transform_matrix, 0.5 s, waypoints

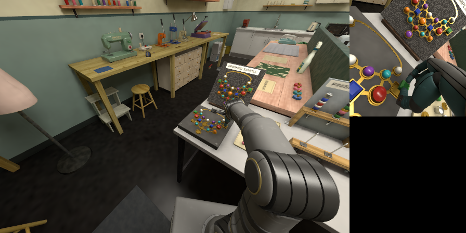R 530 -54 55, 0 0 -100, 86 -51 0, 7, tips 14 24 91, 15 50 92, 6 37 53. Base. Head 8 42. Camera 39 170 528, 73 10 -68, 14 -99 0
matrix: 0.509 0.861 0.004 0.530 0.861 -0.509 0.002 -0.054 0.004 0.003 -1.000 0.055; gripper: 0.007; thumb: 0.014 0.024 0.091; index: 0.015 0.050 0.092; middle: 0.006 0.037 0.053
base: 0.000 0.000 0.000
head: 0.140 0.731

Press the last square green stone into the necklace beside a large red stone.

matrix: 0.553 0.833 0.005 0.529 0.833 -0.553 0.001 -0.052 0.004 0.004 -1.000 0.040; gripper: 0.000; thumb: 0.017 0.047 0.077; index: 0.020 0.029 0.077; middle: 0.006 0.037 0.054
